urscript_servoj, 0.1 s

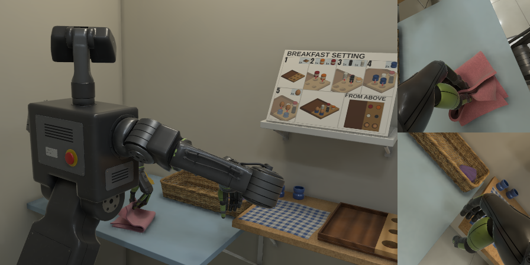R joints 41 70 -63 124 41 -53 46, 422 -253 123, 1 1 -100, 96 28 1, 45, tips 15 17 124, 21 76 125, 4 77 125, -12 77 122, -27 79 109. L joints 77 41 -106 106 85 -55 -7, 359 126 67, -26 31 -91, -22 90 37, 0, tips 15 -36 126, 22 -52 126, 2 -50 125, -13 -47 122, -27 -49 109. Torso joints 474. Base. Camera -708 -872 707, 81 53 -23, 55 -83 2
servoj([0.7220, 1.2303, -1.1022, 2.1653, 0.7086, -0.9234, 0.8003]) # right
rq_move(137) # right
set_thumb([0.015, 0.017, 0.124]) # right
set_index([0.021, 0.076, 0.125]) # right
set_middle([0.004, 0.077, 0.125]) # right
set_ring([-0.012, 0.077, 0.122]) # right
set_little([-0.027, 0.079, 0.109]) # right
servoj([1.3508, 0.7158, -1.8573, 1.8503, 1.4828, -0.9648, -0.1275]) # left
rq_move(254) # left
set_thumb([0.015, -0.036, 0.126]) # left
set_index([0.022, -0.052, 0.126]) # left
set_middle([0.002, -0.050, 0.125]) # left
set_ring([-0.013, -0.047, 0.122]) # left
set_little([-0.027, -0.049, 0.109]) # left
set_torso([0.474])
set_base([0.000, 0.000, 0.0000])

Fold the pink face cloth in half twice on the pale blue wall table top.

rq_move(136) # right
servoj([1.3512, 0.7163, -1.8570, 1.8491, 1.4844, -0.9665, -0.1291]) # left
rq_move(255) # left
set_thumb([0.020, -0.077, 0.105]) # left
set_index([0.019, -0.030, 0.115]) # left
set_middle([0.005, -0.041, 0.120]) # left
set_ring([-0.013, -0.048, 0.122]) # left
set_little([-0.028, -0.050, 0.109]) # left
set_base([0.000, 0.000, 0.0002])
